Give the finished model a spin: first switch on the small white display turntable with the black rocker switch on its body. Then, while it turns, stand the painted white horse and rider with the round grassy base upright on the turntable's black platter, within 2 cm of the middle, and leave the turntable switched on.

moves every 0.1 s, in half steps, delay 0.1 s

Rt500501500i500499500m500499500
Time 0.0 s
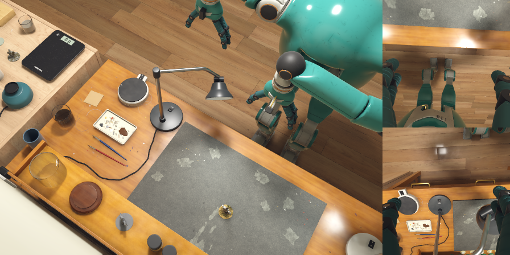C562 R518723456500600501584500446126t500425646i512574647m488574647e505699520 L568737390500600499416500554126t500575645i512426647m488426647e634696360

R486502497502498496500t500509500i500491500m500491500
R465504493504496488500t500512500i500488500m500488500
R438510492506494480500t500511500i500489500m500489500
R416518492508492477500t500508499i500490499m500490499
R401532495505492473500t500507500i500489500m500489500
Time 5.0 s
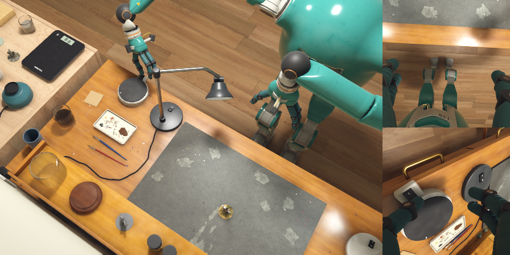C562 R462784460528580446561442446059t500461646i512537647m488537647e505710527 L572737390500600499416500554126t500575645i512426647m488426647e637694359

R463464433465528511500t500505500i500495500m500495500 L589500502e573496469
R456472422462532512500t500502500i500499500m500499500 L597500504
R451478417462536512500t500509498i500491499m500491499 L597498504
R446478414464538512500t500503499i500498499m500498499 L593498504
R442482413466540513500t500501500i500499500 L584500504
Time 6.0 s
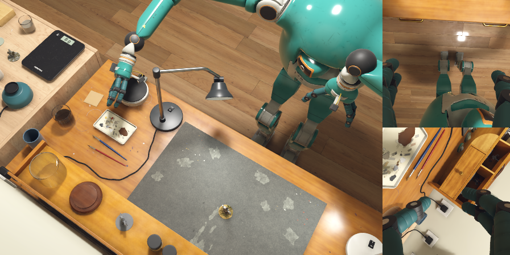C562 R435770412467535412543423453044t500469646i512530646m488530646e501728521 L613737392499600499416500554126t500575645i512426647m488426647e672692350

R463470426491520509500 L502500501
R472468433498512508500
R482468440503504506500
R484464449506502506500
R491468450509500505500
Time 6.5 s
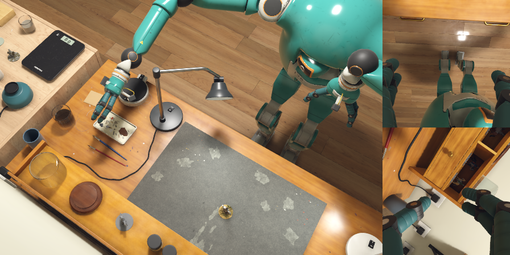C562 R427761393455529416543424451044t500469646i512530646m488530646e496725504 L613737392500600499416500554126t500575645i512426647m488426647e673692350

R500462448516492504500e497444442
R513458446521484502500e500448445
R519454447526480502500e501456446
R534456445530474503500
R548456448537468504500
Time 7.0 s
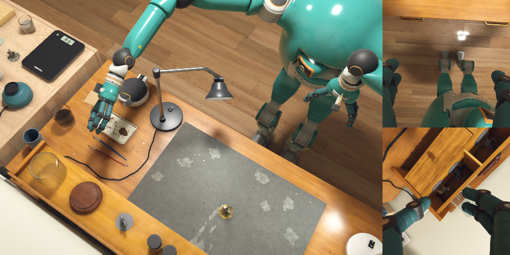C562 R430750379464542417553436444044t500469646i512530646m488530646e496712489 L613737392500600499416500554126t500575645i512426647m488426647e673692350

R560462451539464503500
R567468454539464503500
R574476455538464505500
R580482456537464506500
R587488456537464506500
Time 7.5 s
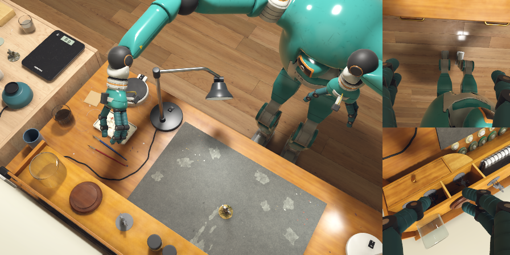C562 R448741367486569429574459446044t500469646i512530646m488530646e499704473 L613737392500600499416500554126t500575645i512426647m488426647e673692350

R593494457536462508500
R600502456535462512500
R607508453534462513500
R612514451532462517500
R614522452529462518500
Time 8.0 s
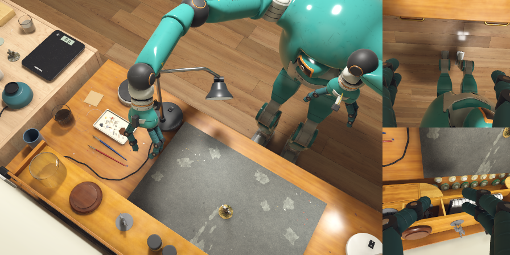C562 R475741357498588453593484466044t500469646i512530646m488530646e507698454 L613737392500600499416500554126t500575645i512426647m488426647e673692350

R615530455525464518500
R616534453521464520500e544484447
R613540454516466520500e543490448
R610544455513468518500
R608552455508468515500
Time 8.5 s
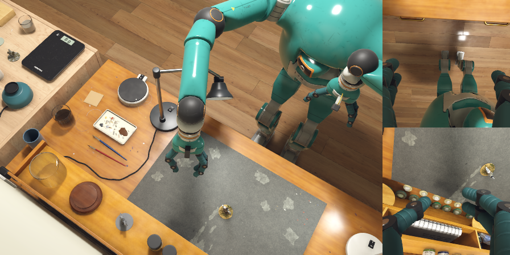C562 R506750345493595470600507498044t500469646i512530646m488530646e518694439 L614737392500600499416500554126t500575645i512426647m488426647e673692350

R605558456505468516500
R597562459503470515500
R586562462500474513500
R572560468498478508500
R555556473497482505500
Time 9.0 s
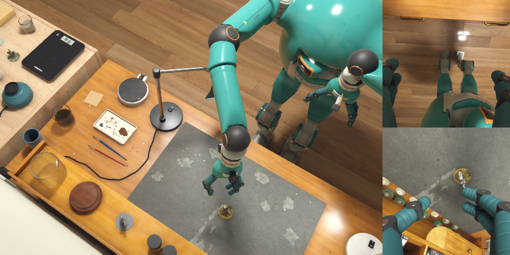C562 R532766335487595470595521525044t500469646i512530646m488530646e529699427 L614737392500600499416500554126t500575645i512426647m488426647e673692350

R535548480498488504500
R519540485498492504500
R509522491
hold
hold
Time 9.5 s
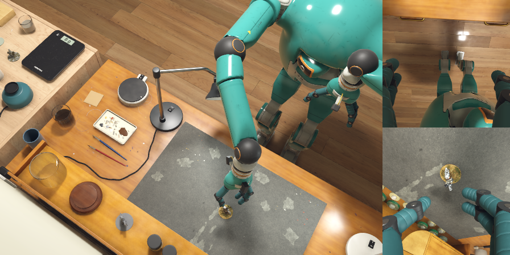C562 R539776330487594468591524533044t500469646i512530646m488530646e533705422 L613737392500600499416500554126t500575645i512426647m488426647e673692350

hold
hold
hold
hold
hold
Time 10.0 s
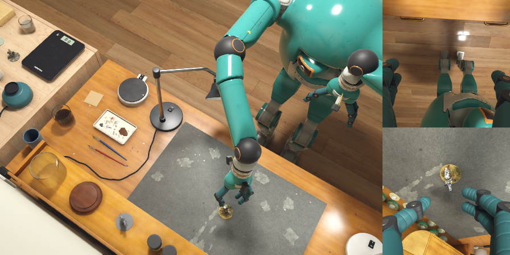C562 R539776330487594468591524533044t500469646i512530646m488530646e533705422 L613737392500600499416500554126t500575645i512426647m488426647e673692350

hold
hold
hold
hold
hold
